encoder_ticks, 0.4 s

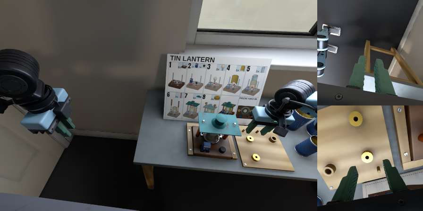R joints 108 55 -97 93 -97 75 -139, 528 -347 80, 0 0 -100, 4 100 0, 46. L joints 138 69 -112 130 92 -83 -26, 391 304 206, 0 1 -100, 100 7 0, 17. Torso joints 384. Base. Head 6 50. Camera 199 8 582, 64 7 -77, 11 -99 0
3277,2677,948,3103,942,2898,469,46,3614,2828,775,3527,3098,1108,1755,17,384,0,0,2048,2118,2616

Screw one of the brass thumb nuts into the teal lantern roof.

3275,2675,919,3084,942,2863,457,46,3616,2828,776,3528,3099,1107,1755,17,383,0,0,2048,2118,2616
